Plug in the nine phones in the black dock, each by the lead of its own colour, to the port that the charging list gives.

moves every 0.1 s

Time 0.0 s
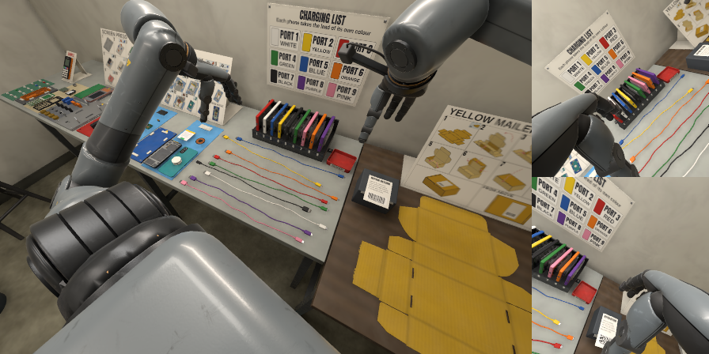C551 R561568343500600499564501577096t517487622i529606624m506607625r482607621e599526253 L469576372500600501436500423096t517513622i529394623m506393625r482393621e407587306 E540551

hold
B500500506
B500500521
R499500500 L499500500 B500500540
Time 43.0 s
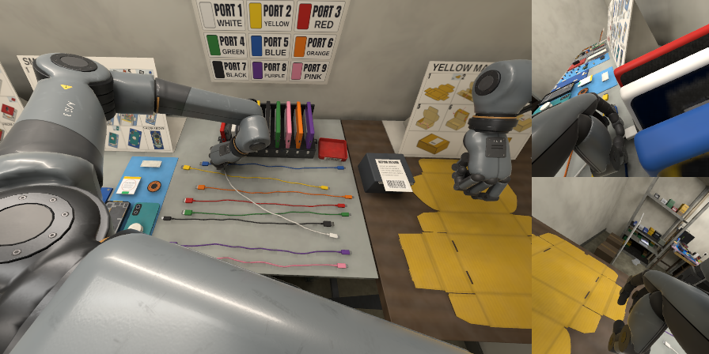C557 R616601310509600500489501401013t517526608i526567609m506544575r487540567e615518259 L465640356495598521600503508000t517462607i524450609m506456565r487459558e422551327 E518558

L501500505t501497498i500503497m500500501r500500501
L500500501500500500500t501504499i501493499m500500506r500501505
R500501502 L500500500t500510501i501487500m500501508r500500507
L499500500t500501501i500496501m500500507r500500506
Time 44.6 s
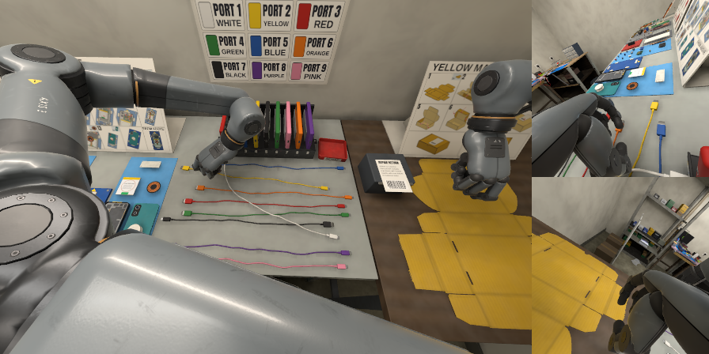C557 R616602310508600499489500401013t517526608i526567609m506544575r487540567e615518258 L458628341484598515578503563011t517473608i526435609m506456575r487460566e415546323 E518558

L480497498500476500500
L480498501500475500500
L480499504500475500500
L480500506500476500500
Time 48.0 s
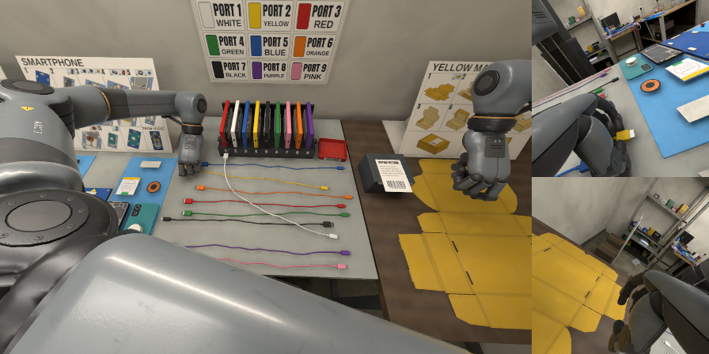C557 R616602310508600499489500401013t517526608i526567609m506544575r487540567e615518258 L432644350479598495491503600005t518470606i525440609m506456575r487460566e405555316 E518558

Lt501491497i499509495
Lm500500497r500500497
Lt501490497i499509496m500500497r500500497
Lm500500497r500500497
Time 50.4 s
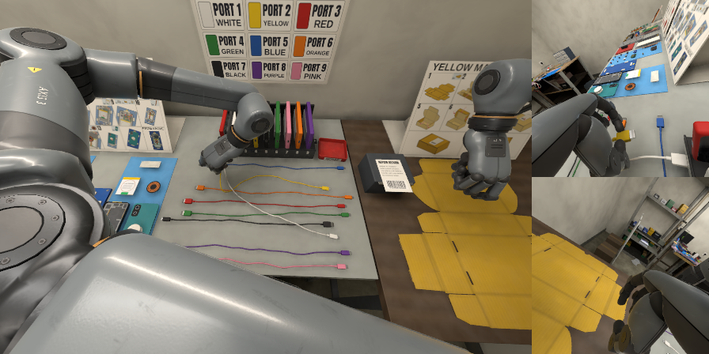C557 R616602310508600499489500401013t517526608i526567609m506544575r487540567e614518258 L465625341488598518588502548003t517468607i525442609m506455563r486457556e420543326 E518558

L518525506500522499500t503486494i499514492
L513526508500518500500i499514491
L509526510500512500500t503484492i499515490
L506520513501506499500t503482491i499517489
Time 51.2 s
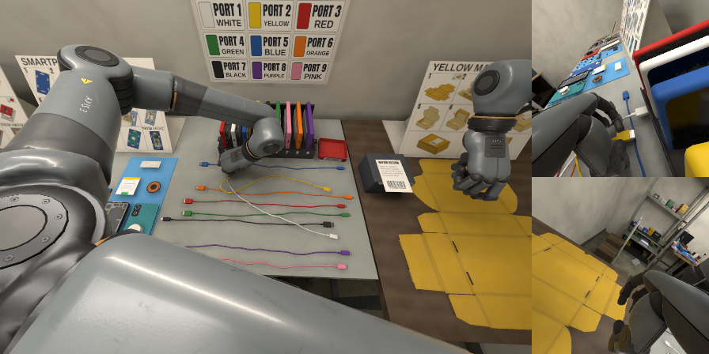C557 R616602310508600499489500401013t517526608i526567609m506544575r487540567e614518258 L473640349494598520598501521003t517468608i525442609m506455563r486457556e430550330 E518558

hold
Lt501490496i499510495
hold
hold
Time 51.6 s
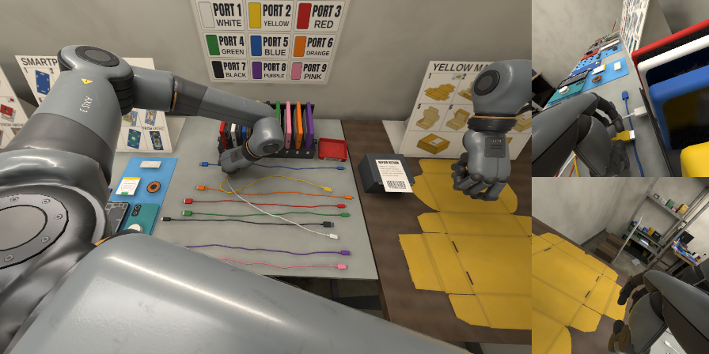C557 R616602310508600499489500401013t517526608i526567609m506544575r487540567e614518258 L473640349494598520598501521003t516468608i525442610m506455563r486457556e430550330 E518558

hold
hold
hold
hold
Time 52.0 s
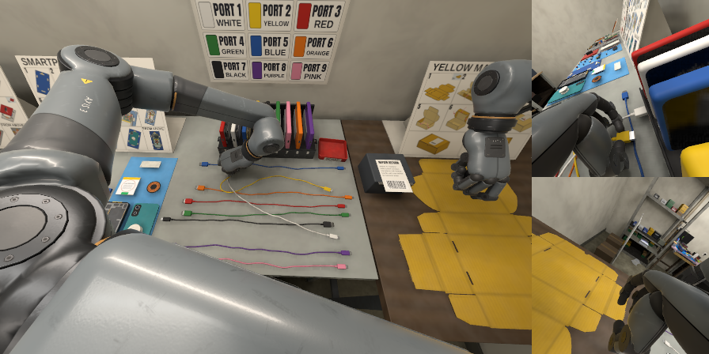C557 R616602310508600499489500401013t517526608i526567609m506544575r487540567e614518258 L473640349494598520598501521003t516468608i525442610m506455563r486457556e430550330 E518558

hold
hold
hold
hold
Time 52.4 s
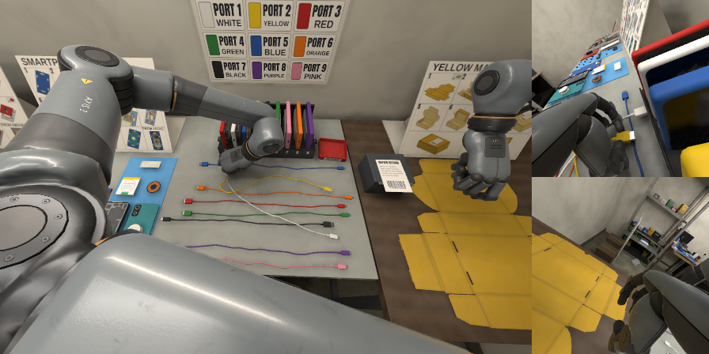C557 R616602310508600499489500401013t517526608i526567609m506544575r487540567e614518258 L473640349494598520598501521003t516468608i525442610m506455563r486457556e430550330 E518558

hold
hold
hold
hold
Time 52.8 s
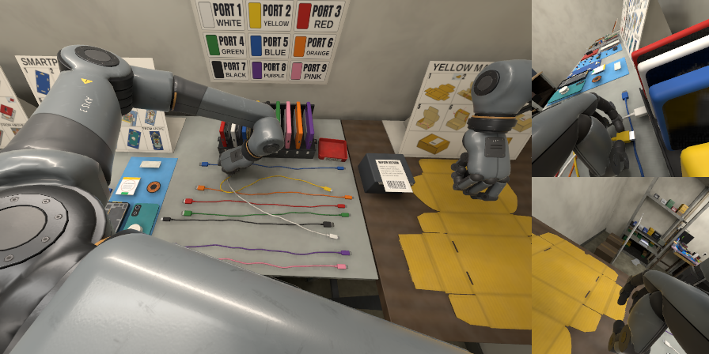C557 R616602310508600499489500401013t517526608i526567609m506544575r487540567e614518258 L473640349494598520598501521003t516468608i525442610m506455563r486457556e430550330 E518558

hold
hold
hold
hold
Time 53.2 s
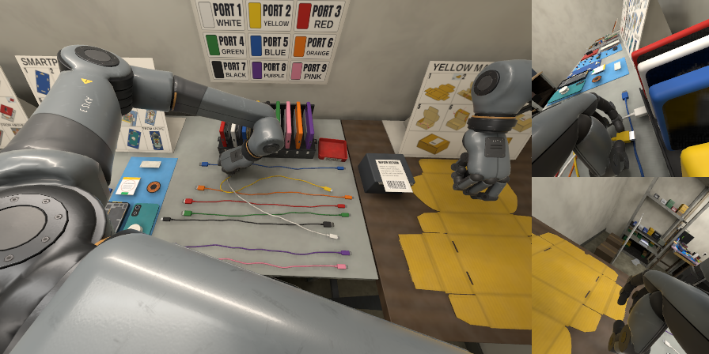C557 R616602310508600499489500401013t517526608i526567609m506544575r487540567e614518258 L473640349494598520598501521003t516468608i525442610m506455563r486457556e430550330 E518558

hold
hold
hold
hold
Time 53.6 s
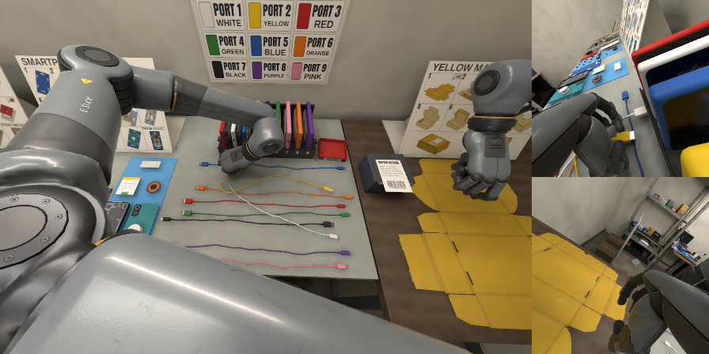C557 R616602310508600499489500401013t517526608i526567609m506544575r487540567e614518258 L473640349494598520598501521003t516468608i525442610m506455563r486457556e430550330 E518558

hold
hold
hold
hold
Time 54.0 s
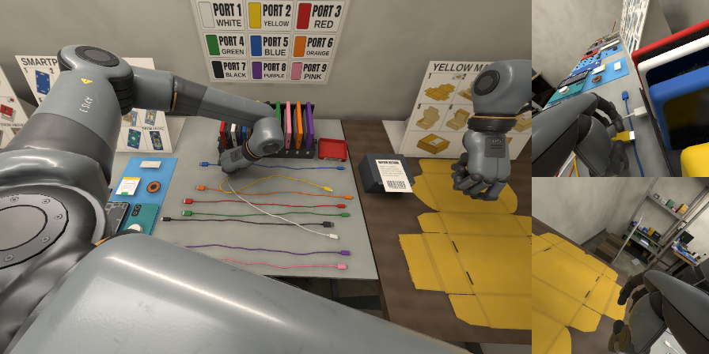C557 R616602310508600499489500401013t517526608i526567609m506544575r487540567e614518258 L473640349494598520598501521003t516468608i525442610m506455563r486457556e430550330 E518558

L500500501
L500499505500498500500
L500499510500496500500
L501499511500495500500
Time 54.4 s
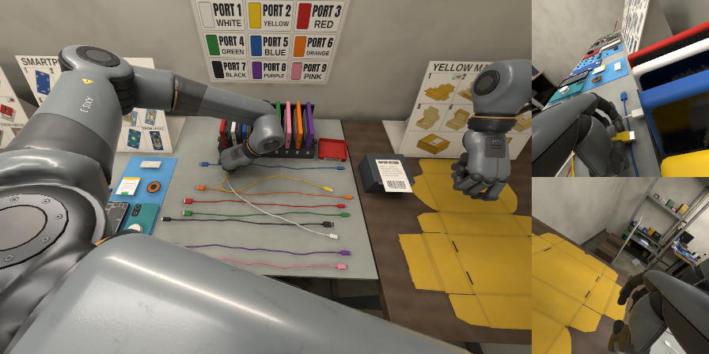C557 R616602310508600499489500401013t517526608i526567609m506544575r487540567e614518258 L473640352494598520597501524003t516468608i525442610m506455563r486457556e431550330 E518558

L501499510499495499500
L501499509
L500499507
L500499505
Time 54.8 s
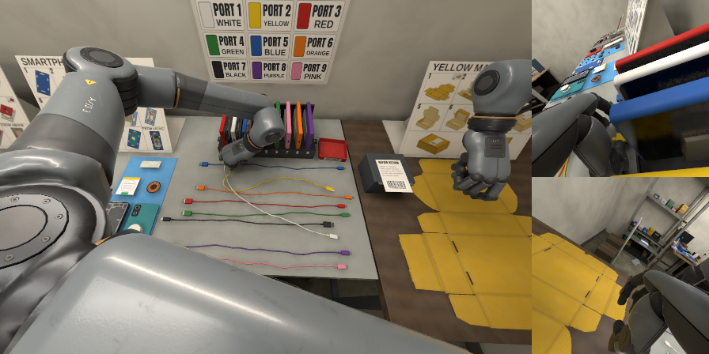C557 R616602310508600499489500401013t517526608i526567609m506544575r487540567e614518258 L474640355494598519596501528003t516468608i525442610m506455563r486457556e431550330 E518558

L500500504
L501500503
L500500503
L500500504
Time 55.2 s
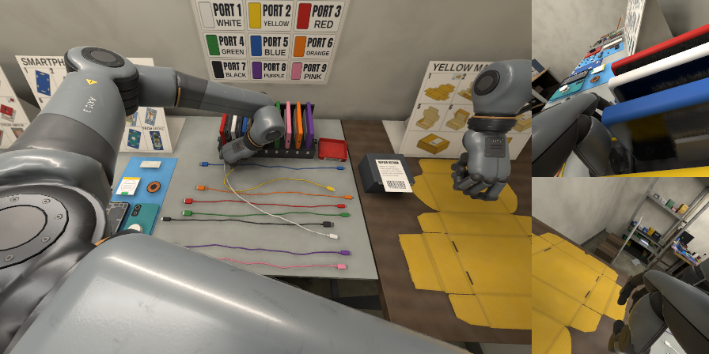C557 R616602310508600499489500401013t517526608i526567609m506544575r487540567e614518259 L474640357494598519596501528003t515468608i525442610m506455563r486457556e432550330 E518558

L500500505t504489496i499511494
L500500506t504488494i499512492
L500501507501500500500t505486493i499514491
L500501508t505484492i499516490
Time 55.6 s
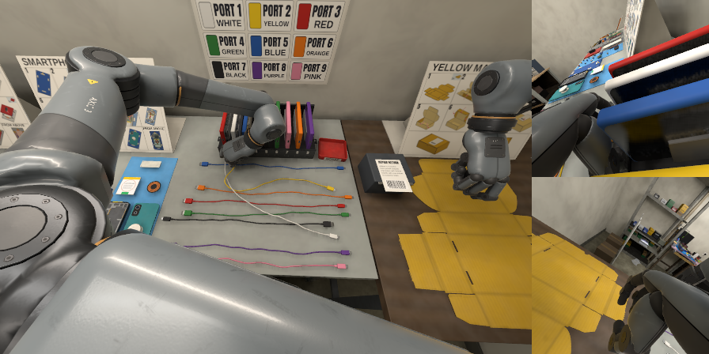C557 R616602310508600499489500401013t517526608i526567609m506544575r487540567e614518259 L474639358493598519596501528003t515468607i525442610m506455563r486457556e432550331 E518558

L499501508t506482491i499517488
L499501508t507481490i499519487
L499501509
L499501509
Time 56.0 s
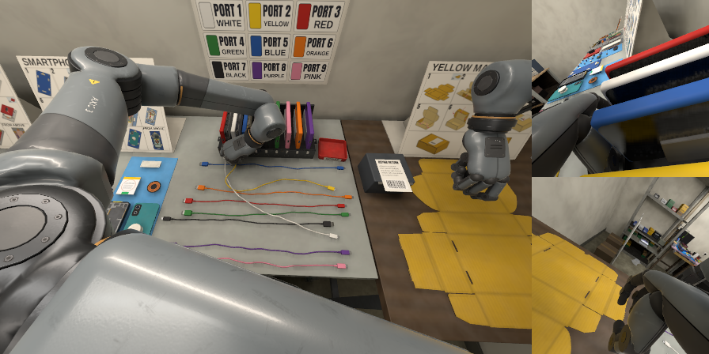C557 R616602310508600499489500401013t517526608i526567609m506544575r487540567e614518259 L474639360493598519596501528002t513467607i525442609m506455563r486457556e433550331 E518558

L499501509
L499501510
L499501510
hold
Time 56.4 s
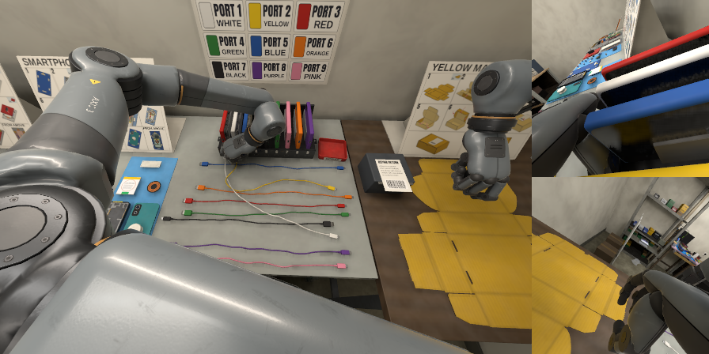C557 R616602310508600500489500401013t517526608i526567609m506544575r487540567e614518259 L474639361493598519596501528002t513467607i525442609m506455563r486457556e433550331 E518558

hold
hold
hold
hold
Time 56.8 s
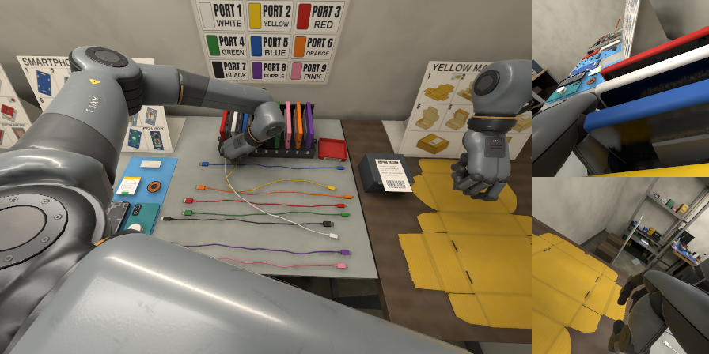C557 R616602310508600500489500401013t517526608i526567609m506544575r487540567e614518259 L474639361493598520596501527002t513467607i525442609m506455563r486457556e433550331 E518558

hold
hold
L499502508
L499502509
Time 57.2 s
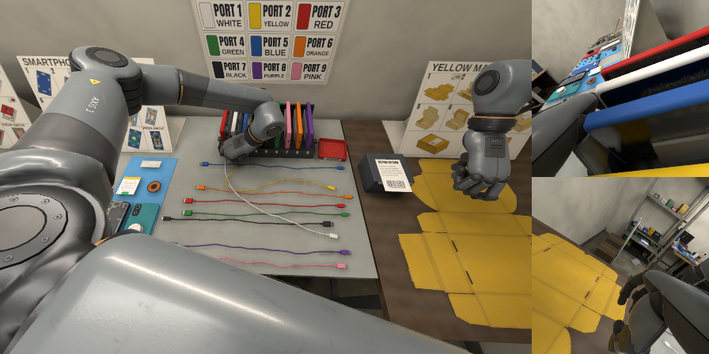C557 R616602310508600500489500401013t517526608i526567609m506544575r487540567e614518259 L474639361493598520596501527002t513467607i525442609m506455563r486457556e433550331 E518558

Lt507481490
hold
hold
L500502510
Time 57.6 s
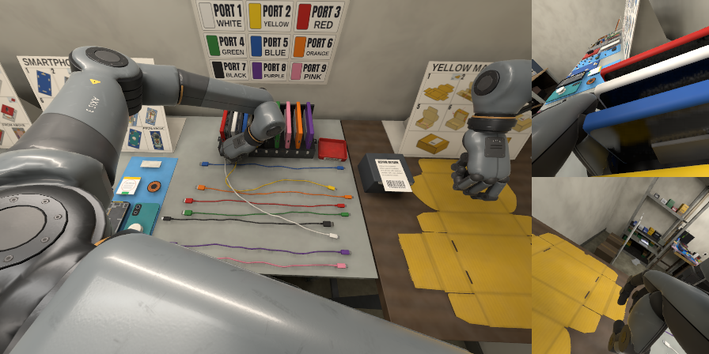C557 R616602310508600500489501401013t517526608i526567609m506544575r487540567e614518259 L474639362493598520596501527002t512467607i525442610m506455563r486457556e433550331 E518558

hold
L500502511
hold
hold
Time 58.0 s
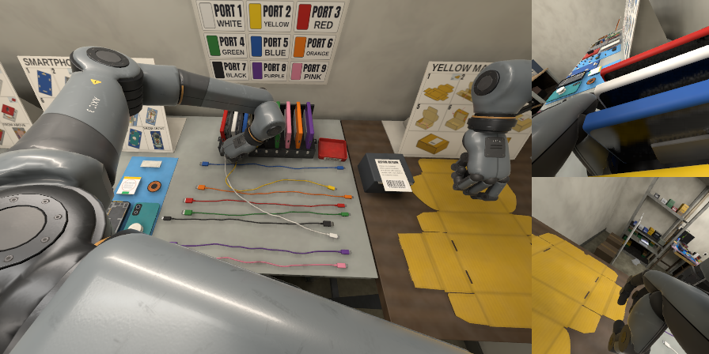C557 R616601310508600500489501401013t517526608i526567609m506544575r487540567e614518260 L474639362493598520596501527002t512467607i525442610m506455563r486457556e434551332 E518558

L499501506t504490496i499510495
L499500502500500500500t500501500i500501500
L499500501i500499500
Lt500502500i500498500
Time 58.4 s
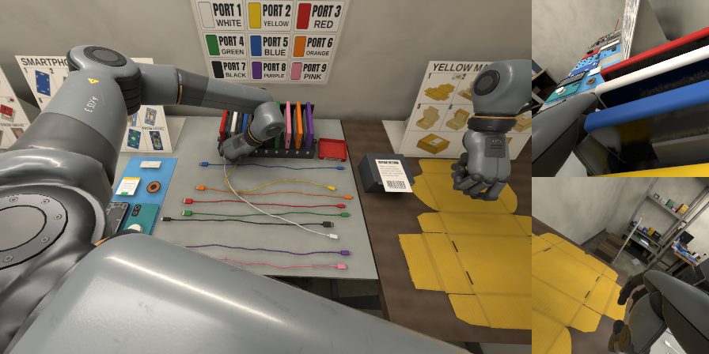C557 R616602310508600499489500401013t517526608i526567609m506544575r487540567e614518258 L474639361494598520596501527002t512467607i525442610m506455563r486457556e433550330 E518558

Lt500503500i500497500
Lt500504500i500496500
L500500501t503506501i501494500m500501504r500501504
Lt505506501m500502507r500501505
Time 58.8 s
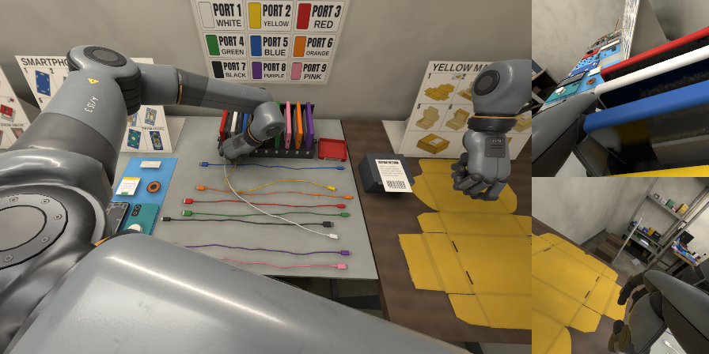C557 R616602310508600499489500401013t517526608i526567609m506544575r487540567e615518259 L474639361494598520596501527007t512470607i525437609m506455564r486458557e433550331 E518558

L500500500500501500500t506506501i500498499m500501508r500501505
L500501493500505501500t507505501m500500506r500501506
L500502485500510501500t506504501m500500505r500501505
L500503481500512501500t503501501m500500503r500501504
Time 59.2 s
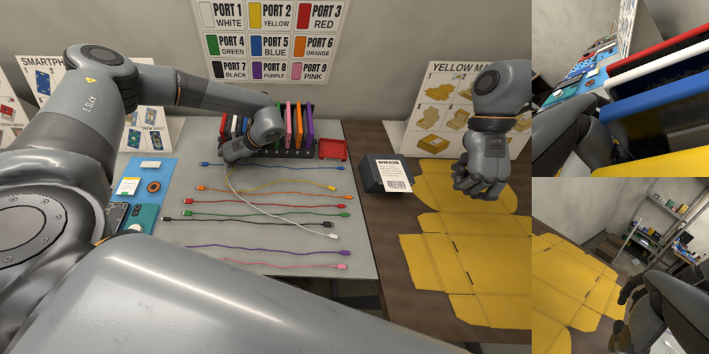C557 R616602310508600499489500401013t517526608i526567609m506544575r487540567e614518258 L474639358494598520598501521012t518475608i526436609m506456572r487459564e432549330 E518558

L500502483501511501500t499497500m500500502
L500501489r500500501
L500500496500502500500t498497499
hold
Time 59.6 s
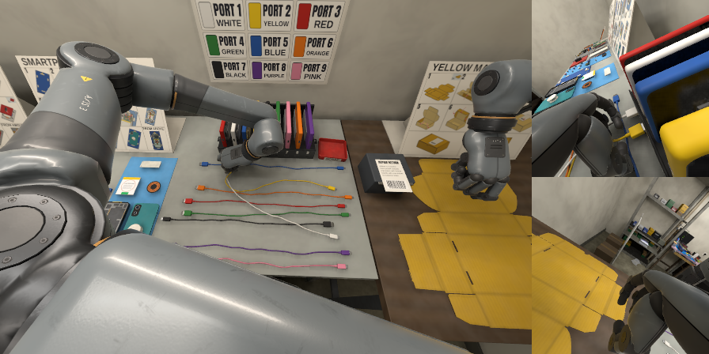C557 R616602310508600499489500401013t517526608i526567609m506544575r487540567e614518259 L474640353496597522600502509010t518472608i526436609m506456575r487460566e430548330 E518558

Lt499499500
hold
L501501501
L501502503t500499500i500502500
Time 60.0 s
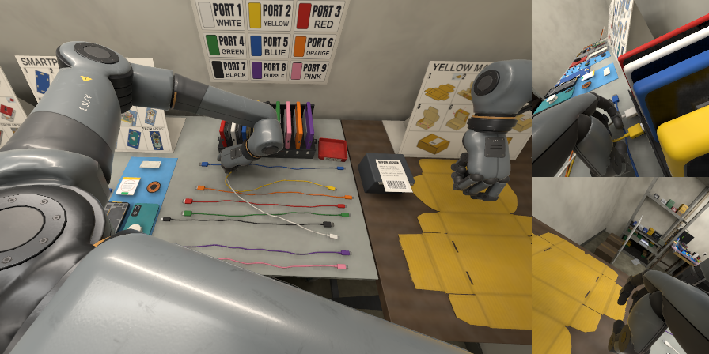C557 R616602310508600499489500401013t517526608i526567609m506544575r487540567e614518258 L474640353496598522600502508009t517471608i526436609m506456575r487460566e431549330 E518558

Lt500496500i499504500
L500500501
Li499504500
Lt500498500i499504500
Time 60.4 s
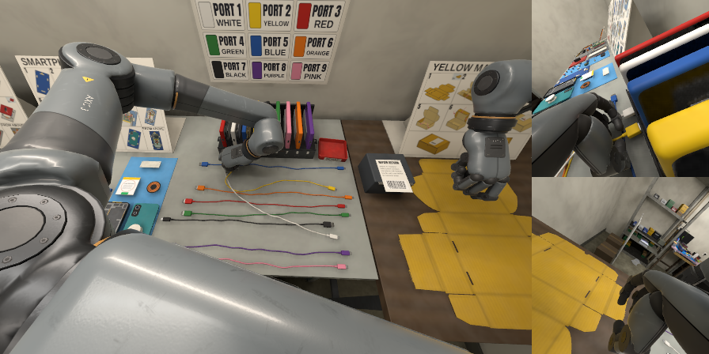C557 R616602310508600499489500401013t517526608i526567609m506544575r487540567e614518258 L474641353496598522600502508003t517468608i525440609m506456575r487460566e431549330 E518558

Lt500498500i499504500
Lt500497500i499505500
Lt500497500i499505500
Lt500496500i499505500
